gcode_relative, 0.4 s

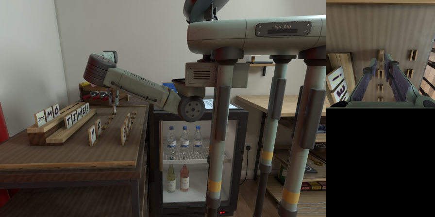R 670 -194 963, 0 0 -100, -96 -29 0, 20. Base. Camera 143 730 1200, 24 -94 -26, -97 -25 0

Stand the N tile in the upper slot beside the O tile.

G91 G1 X0.1 Y-0.2 Z-6.6 A0.0 B0.0 C0.0 S0.1
